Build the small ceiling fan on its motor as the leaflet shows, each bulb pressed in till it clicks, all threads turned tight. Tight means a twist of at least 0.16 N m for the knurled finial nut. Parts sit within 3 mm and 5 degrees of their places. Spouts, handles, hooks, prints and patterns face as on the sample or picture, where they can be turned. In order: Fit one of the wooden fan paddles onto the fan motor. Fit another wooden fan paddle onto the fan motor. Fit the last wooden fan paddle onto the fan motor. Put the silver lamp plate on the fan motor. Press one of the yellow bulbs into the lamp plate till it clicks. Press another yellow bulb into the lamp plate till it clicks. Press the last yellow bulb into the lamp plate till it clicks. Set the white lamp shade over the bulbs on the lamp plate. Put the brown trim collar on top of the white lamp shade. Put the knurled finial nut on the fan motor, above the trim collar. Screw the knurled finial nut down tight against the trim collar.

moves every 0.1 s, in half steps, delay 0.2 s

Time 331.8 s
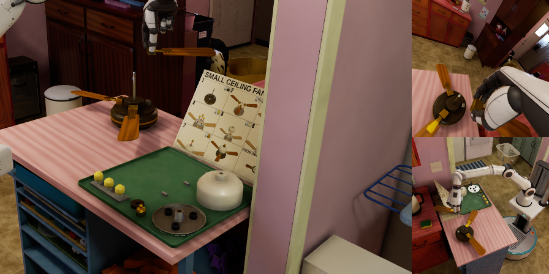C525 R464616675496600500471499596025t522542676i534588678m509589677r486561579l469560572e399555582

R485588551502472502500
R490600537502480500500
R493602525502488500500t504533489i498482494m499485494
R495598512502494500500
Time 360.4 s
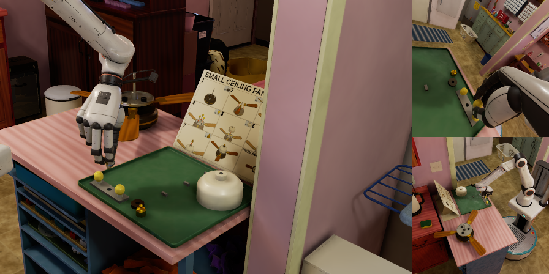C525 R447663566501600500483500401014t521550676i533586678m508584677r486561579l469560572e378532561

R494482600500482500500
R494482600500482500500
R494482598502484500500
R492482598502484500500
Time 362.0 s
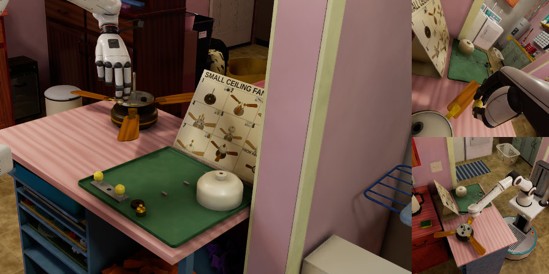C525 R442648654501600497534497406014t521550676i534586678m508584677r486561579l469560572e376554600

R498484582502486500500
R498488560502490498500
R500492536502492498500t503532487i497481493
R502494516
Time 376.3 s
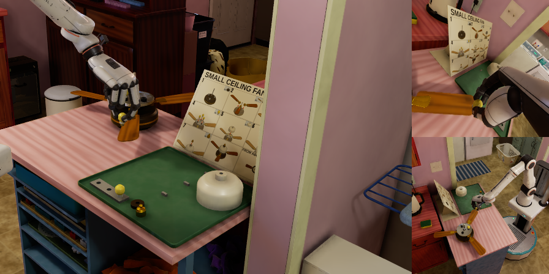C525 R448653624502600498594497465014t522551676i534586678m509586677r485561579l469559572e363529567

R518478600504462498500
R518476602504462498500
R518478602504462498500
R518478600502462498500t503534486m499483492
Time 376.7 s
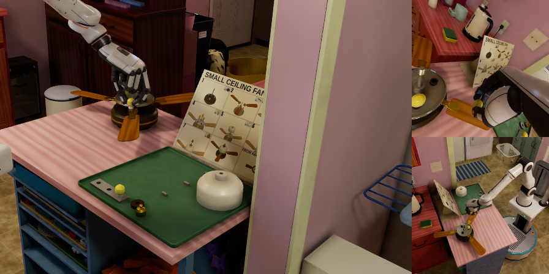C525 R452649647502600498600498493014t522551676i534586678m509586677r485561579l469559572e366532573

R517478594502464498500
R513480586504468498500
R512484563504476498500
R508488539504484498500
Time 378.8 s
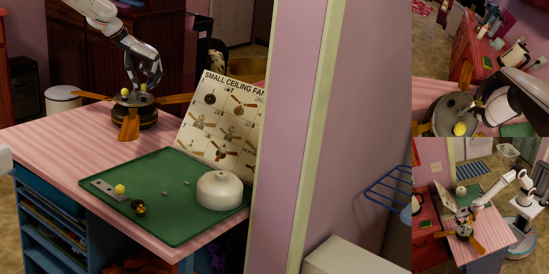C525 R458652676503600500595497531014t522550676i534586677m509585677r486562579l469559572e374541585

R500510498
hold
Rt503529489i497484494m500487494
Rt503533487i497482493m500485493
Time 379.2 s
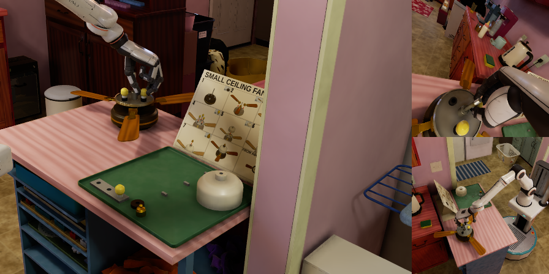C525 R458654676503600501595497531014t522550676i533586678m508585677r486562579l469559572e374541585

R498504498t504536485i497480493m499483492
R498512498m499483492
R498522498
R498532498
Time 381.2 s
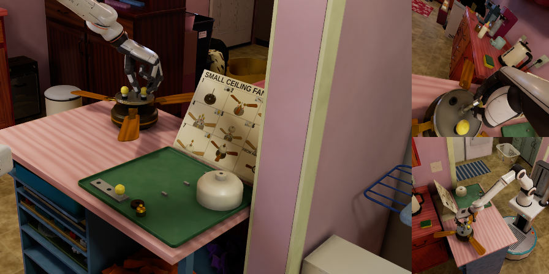C525 R458653676503600501595497531014t521550676i534586678m508585677r486562579l469559572e374541585

hold
hold
R500504498t502525491m499488495
R500508498t501519494i498491497m499491497
R498506498t500507498i499497499m500497499
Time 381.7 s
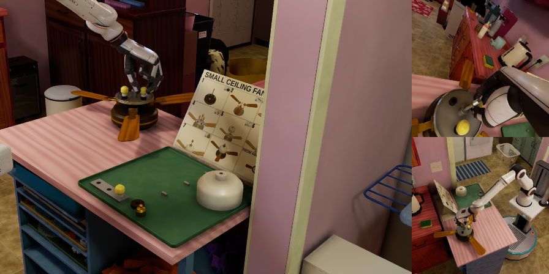C525 R457653676503600501595497531014t522550676i534586678m509586677r486562579l469559572e374541585

R498500498t500499500i500501500m501501500
Rt500499500i500501500m501501500
Rt500498500i500502500m500502500
Rt500498500i500502500m500502500
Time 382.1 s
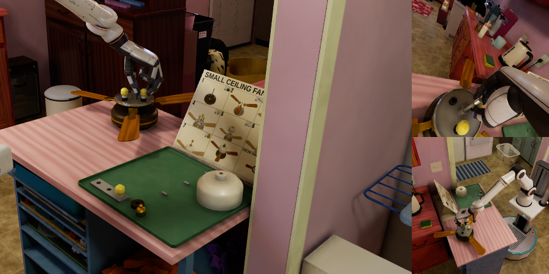C525 R457654676503600501595497531018t521548676i534587678m509587678r486562579l469559572e374541585

Rt500495500i500505500m500505500r500499502l500499502
Rt500495500m500505500
Rt500496500i500502500m500503500r500497509l501497507
Rt500498500r500498505l501498504
Rt500499500m500499500r500498509l501498508
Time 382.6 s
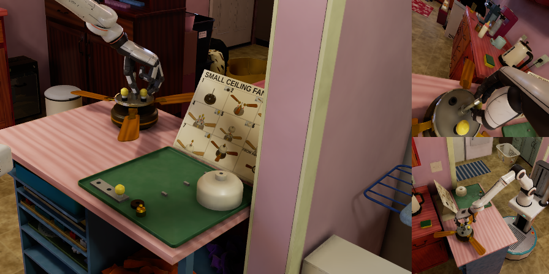C525 R457654676503600501595497531028t521543676i534592678m509592678r486560581l468558574e374541585

Rr500499507l501499506
Rr500499507l501499506
Rr500500503
Rr500500501
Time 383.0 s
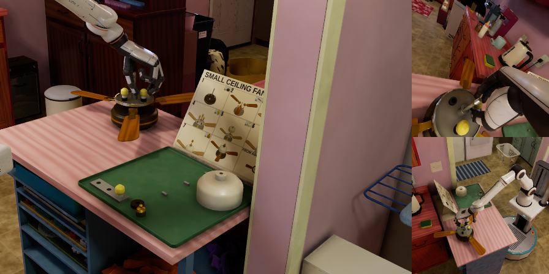C525 R457654676503600501595497531029t521542676i534592678m509592678r486557592l469555583e374541585

R498496498t500497500i500502500m500502500
R498480498
R499462494
R499454468500494500500
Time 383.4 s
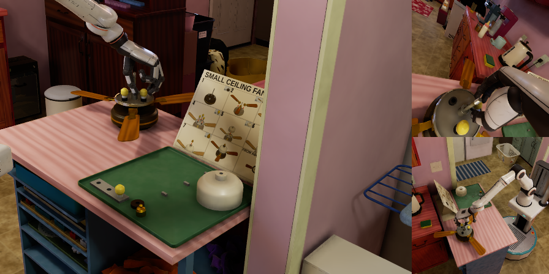C525 R457653676503600501595497531032t521540676i534593678m509593678r486557593l470555585e374541585

R500462438500488500500
R499484409500484500500
R498506395500482502500
R499518393500480502500
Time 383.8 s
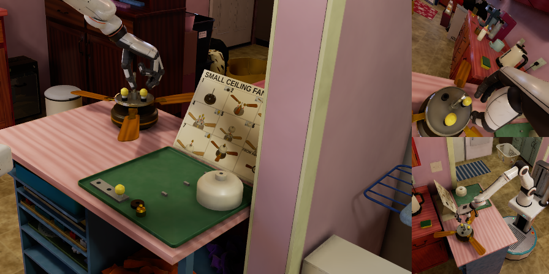C525 R457646664503600501592497538034t521539676i534594678m509594678r486557593l470555585e370534574

R501518394500480502500
R499516407500482502500
R498512423500486502500
R498510436498488502500
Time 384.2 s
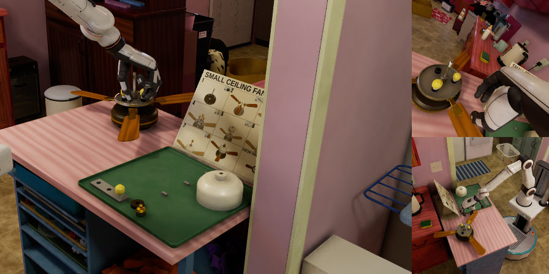C525 R457650642502600502586497552034t521539676i534594678m509594678r486557593l470555585e366529561

R498510441498490502500
R497508451498490500500
R499508454498490500500
R500506456500492502500
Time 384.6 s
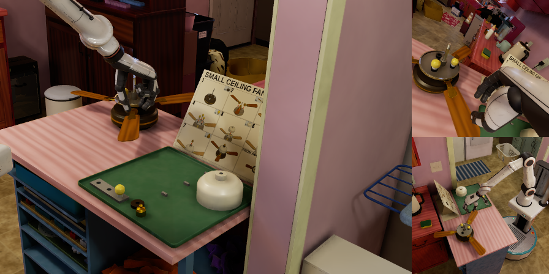C525 R457652629502600501581498559034t521539676i534594678m509594678r486557593l470555585e364527556

R499508454500492502500
R499506454500490500500
R499508450500490500500
R499508450500490500500
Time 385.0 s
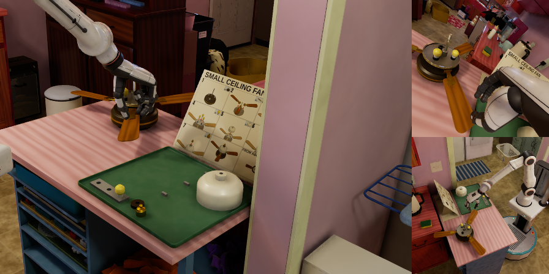C525 R457654621502600501577498563034t521539676i534594678m509594678r486557593l470555585e364526553

R499510450498490502500
R500510440498488500500
R498514419500486500500
R499516405500482500500
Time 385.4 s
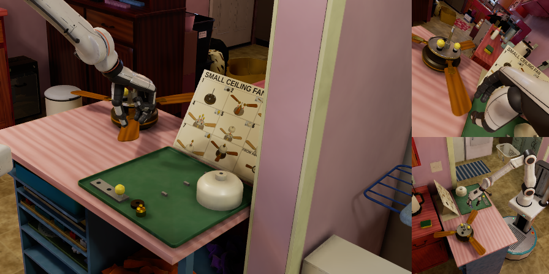C525 R457656608501600501571499570034t521539676i534594678m509594678r486557593l470555585e363526549

R500518400498480502500
R499522393498478502500
R497522391498478502500
R499520393498480502500
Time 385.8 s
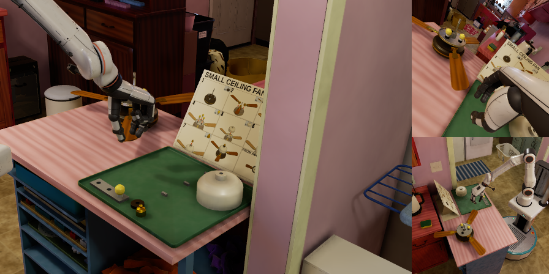C525 R457660586501600501560498580034t521539676i534594678m509594678r486557593l470555585e365526544

R499520391496480502500
R499522393496478502500
R498520397496480502500
R499518411496482504500
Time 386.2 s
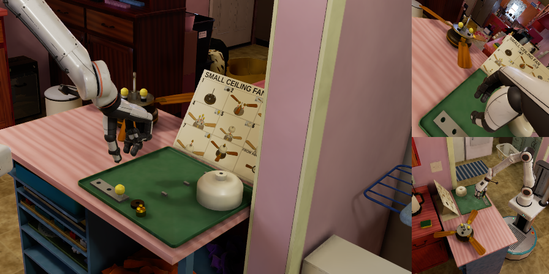C525 R456664562502600501547498588034t521539676i534594678m509594678r486557593l470555585e371527538

R498512438496486504500
R498508462496492502500
R498504484
hold
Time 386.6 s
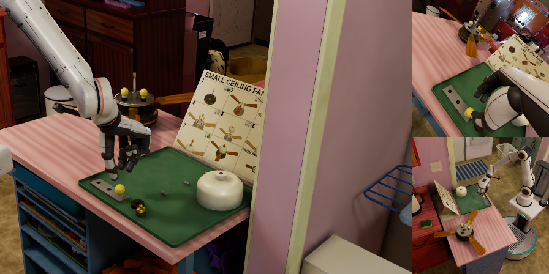C525 R456666548501600501539499592034t521539676i534594678m509594678r486557593l470555585e376529533

hold
hold
R498498500
hold
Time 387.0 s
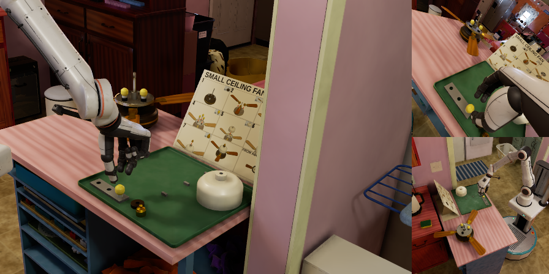C525 R456667547501600500538500592034t521539676i534594678m509594678r486557593l470555585e377530533

R498500502
hold
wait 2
R498514502
R498530502
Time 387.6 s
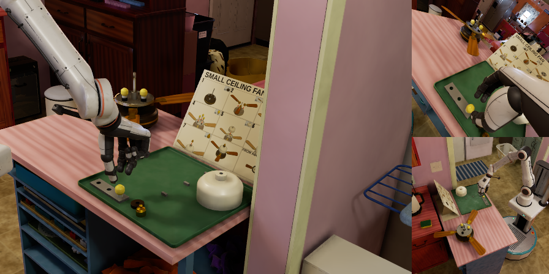C525 R456667547500600499538500592034t521539676i534594678m509594678r486557593l470555585e376530533

R498542502
R500546500500500500500
R500538500
R498526500
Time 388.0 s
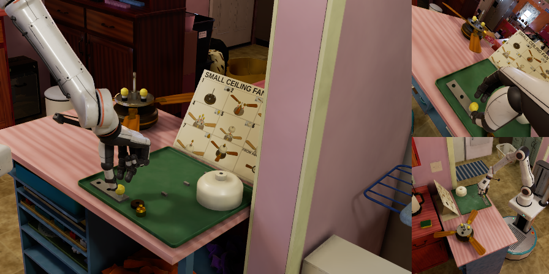C525 R456676547500600500538500592034t521539676i534594678m509594678r486557593l470555585e383533531

hold
R498502502
hold
Rt500502500i500497500m500498500
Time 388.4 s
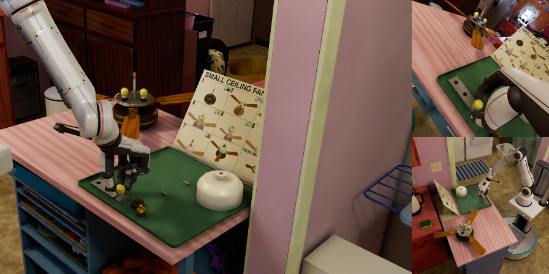C525 R456679548500600500538500592034t521539676i534594678m509594678r486557593l470555585e385534531

Rt500508500i500492500m500492500
Rt500511500i500488500m500489500
Rt500510500i500495500m500494500
Rt500499500i499495500m500495500
Rt502512496i498493498m500494497r500500498l501501498
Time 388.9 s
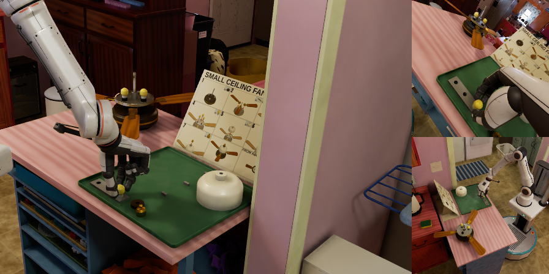C525 R456679548500600500538500592018t521546677i534585678m509586678r486557593l470555585e385534531

Rt503526490i497486495m499487494r500500496l501501496
Rt504538485i497483493m499484492r500500496
Ri497482493m499484492r500500496l501501496
Rt504537485i497480493m499482492r500500496l501501496
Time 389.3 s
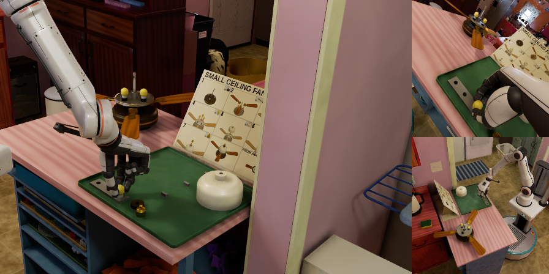C525 R456679548500600500538500592015t521548676i534584678m509584677r486557591l470556582e385534531

Rr500501496
Rt504536486i496481493m499483492r500501496l500501497
Rt504533487i496483493m500484492r500501496l500501497
Rt503530489i496485494m500485493r499501496l500501497
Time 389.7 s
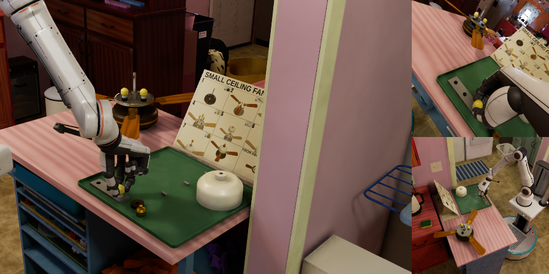C525 R456679548500600500538500592013t521549676i535583678m508584678r486558586l470557578e385534531

Rt503528489i496486494m500486493r499501496l500501497
Rt503526491i496486495m499487494
R500500500t503525491i497487495r500502498l500501498
Ri497486495
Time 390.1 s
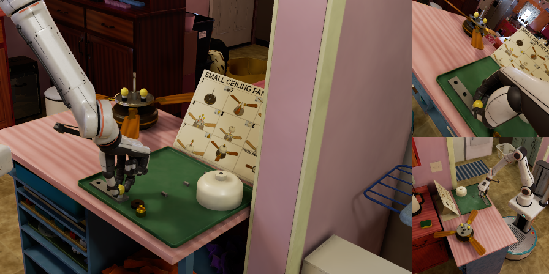C525 R456679548500600500538500592014t521549676i534583678m509584678r486559581l469559574e385534531

Rm500487494r500502499
Rt502526491i497485495
Rt502527490i497485494m500486493
R500490502
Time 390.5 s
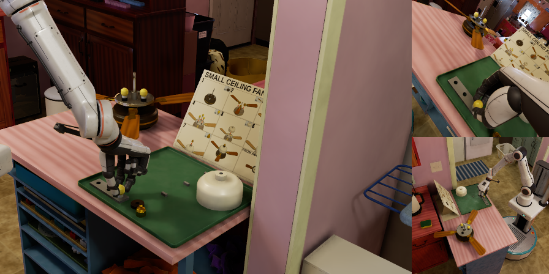C525 R456679547500600500538500592014t521549676i534584678m508584678r486561580l469560572e385534531

R500476502
R498456504
R497440506t503529489i497484494m500485493
R499442510t503530489
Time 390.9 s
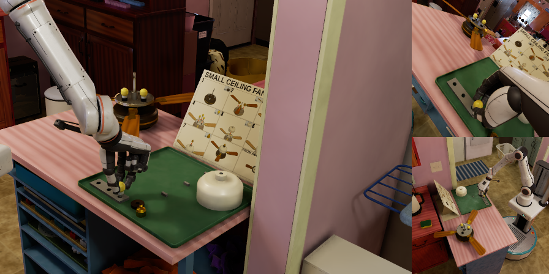C525 R456676548500600500538500592014t521549676i534583678m508584678r486561580l469560572e384533531

R498456516
R497476514
R497488508t503529489
hold
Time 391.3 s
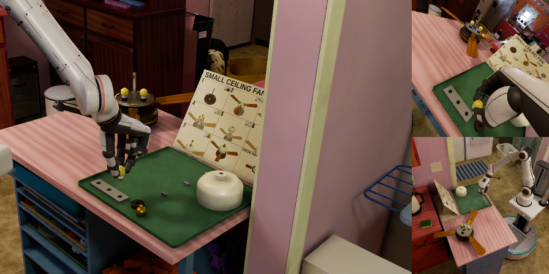C525 R456665550500600499538500592014t521549676i535583678m509584678r486561580l469560572e374529534

R500500502
hold
hold
R498492518500502500500
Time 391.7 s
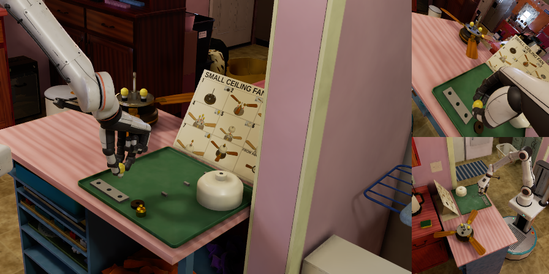C525 R456664551500600500538500592014t521549676i535583678m509584678r486561580l469560572e374529534

R496486540500504500500
R494478564500506500500
R494470584500506500500
R492466596500506500500
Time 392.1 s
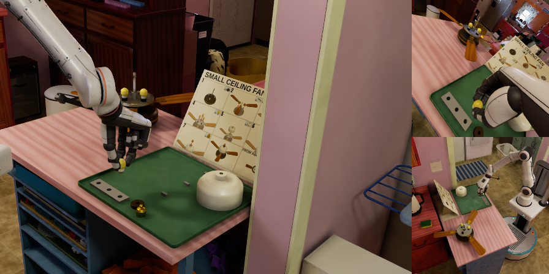C525 R455662559500600500541500591014t521549676i535583678m509584678r486561580l469560572e371527537

R494464602500506498500
R492464602500506498500
R492462602502508500500
R492462600502508500500
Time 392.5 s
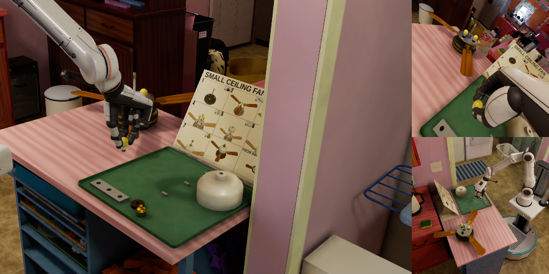C525 R454654581500600498545502589014t521549676i535583678m509584678r486561580l469560572e363525543

R494462602502506498500
R494464602502506498500
R494464602502508500500
R494464600502508500500
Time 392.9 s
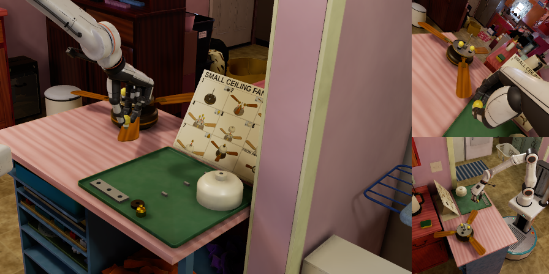C525 R453646603500600498550502586014t521549676i535583678m509584678r486561580l469560572e359525546

R494462602502506498500
R492462600502506498500
R492462600502508500500
R494464600502508500500
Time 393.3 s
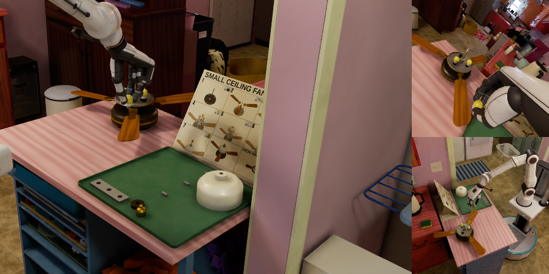C525 R452638626500600498555502584014t521549676i535583678m509584678r486561580l469560572e360525550

R494464604502506498500
R494464602502506498500t502528489
R494462600502508500500
R494462600500508500500
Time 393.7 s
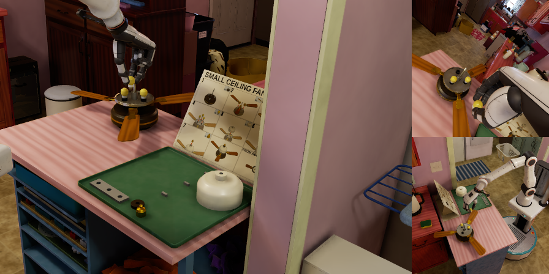C525 R451631648499600498559502580014t521549676i535583678m509584678r486561580l469560572e363527557

R494466600500506500500
R494474602502506498500
R494486604502508498500t503530489
R492516596502508500500
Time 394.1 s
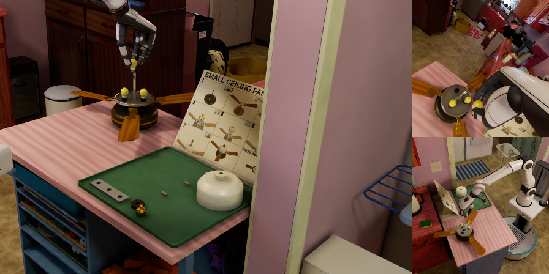C525 R450624671499600497564503577014t521548676i534583678m509584678r486561580l469560572e368531568

R494546580502506500500
R497572554
R497582528
R499570506
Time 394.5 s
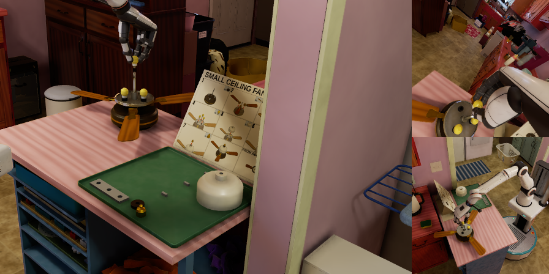C525 R449630688498600497567504574014t521549676i535583678m509584678r486561580l469560572e372537579

R500544498t502529489
R500520496502502498500
hold
hold
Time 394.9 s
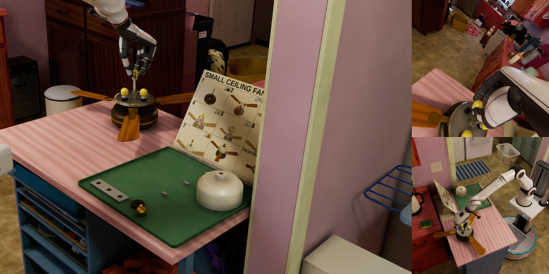C525 R449644691499600497567503574014t521548676i534583678m509584678r486561580l469560572e375541585

R500498496
hold
hold
hold
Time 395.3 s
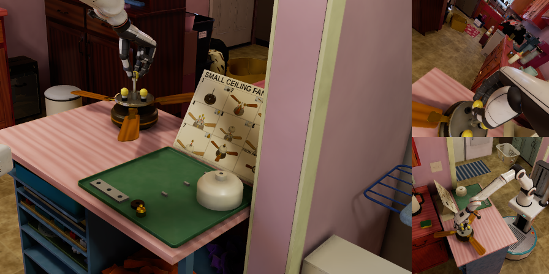C525 R449644691499600498568502574014t521548676i534583678m509584678r486561580l469560572e375541585

R500496496
hold
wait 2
R498510498
R498524500
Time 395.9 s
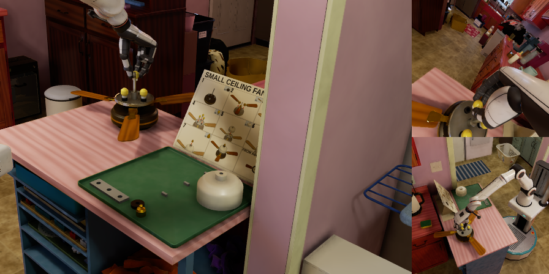C525 R449644690499600498568502574014t521548676i534583678m509584678r486561580l469560572e375541585

R498534500
R498536500
R498530498
R500522498
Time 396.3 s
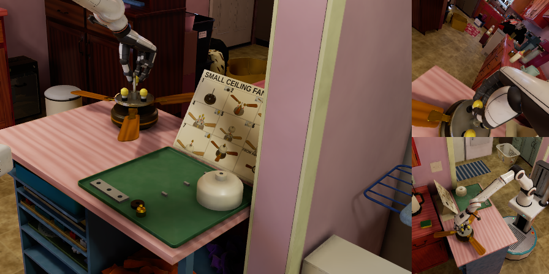C525 R449650691499600498568503574014t521548676i534583678m509584678r486561580l469560572e376543587

R500516498
R498514498
R498506498
hold
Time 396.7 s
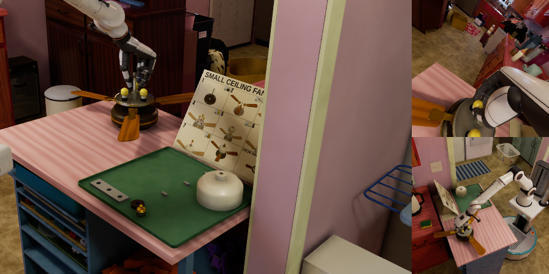C525 R449655691499600498568502574014t521548676i534583678m509584678r486561580l469560572e377544588

hold
R500512498
R500524498
R498532496
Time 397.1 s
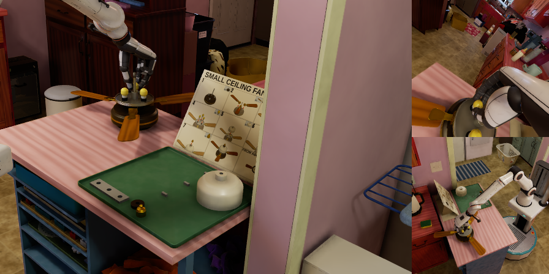C525 R449655691499600498568502574014t521548676i534583678m509584677r486561580l469560572e377544588

R498540496t504531488
R498540496t504534487i496484494m499485493
R498536496t505537486i496483494m499484493
R498524496t505538485i496482493m499483492
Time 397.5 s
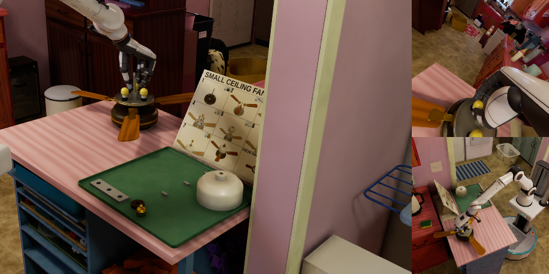C525 R449656691500600499568501574014t521547675i534582677m508583676r486561580l469560572e377545589

R498510496
R498498496
R498488496t505537485i496482493
R498486496t505536485i496483493m500483492
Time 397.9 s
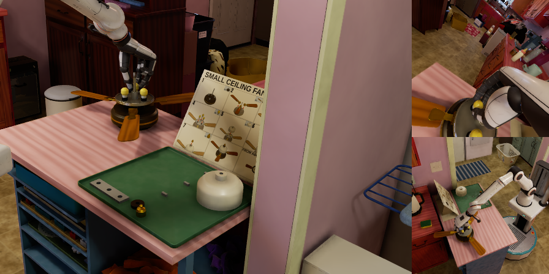C525 R449655691499600498568502574013t521548676i534582677m508583677r486561580l469560572e377545588

Rt504534487i496483494m500484493
Rt504532488i497484494m500485493
Rt504531488
Rt504529489i497484494m500485493
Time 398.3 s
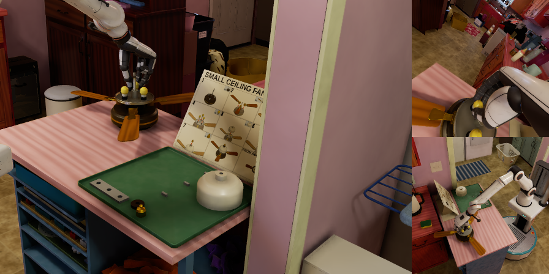C525 R449654691499600498568502574014t521548676i534583678m508584677r486561580l469560572e377544587

Rt503528490i497486495m500486494
R500500498t503527491
R500504500t502520493i497490496m499490495
Rt501507498i499496499m500496498
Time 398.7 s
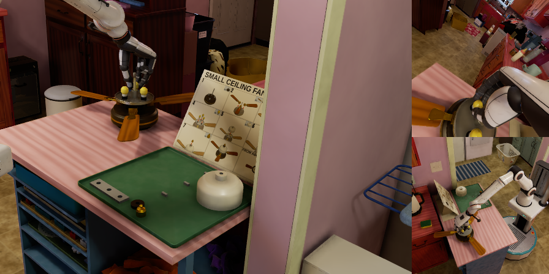C525 R449654691499600498568502574014t521548676i535583678m509584678r486561580l469560572e377544588

R498498498t500499500i500501500m500501500
Rt500499500i500501500
Rt500499500i500502500m500502500
Rt500499500i500502500m500502500
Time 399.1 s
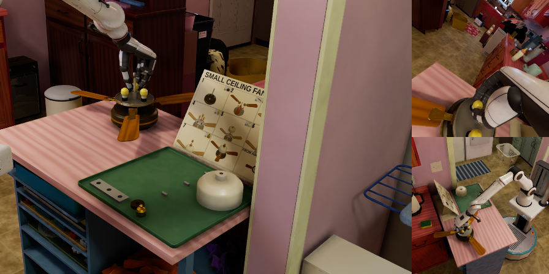C525 R449655691499600498568502574018t521545676i535584678m509585678r486561580l469560572e377544588

Rt500495500i500507500m500506500r500499502l500499502
Rt500495500i499507500r500500505
Rt500497500i499505500r500498505l501497507
Rr500498509l501498504
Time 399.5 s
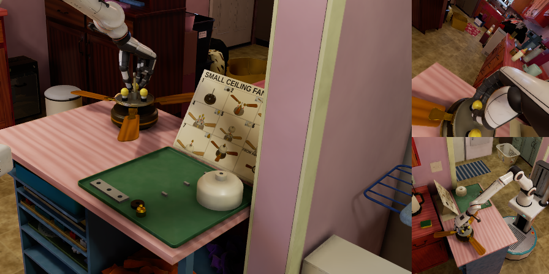C525 R449654691499600498568502574025t521543676i535589678m509590678r486560581l469559573e377544588

Rl501498507
Rr500499507l501499506
Rr500500503
Rr500499502
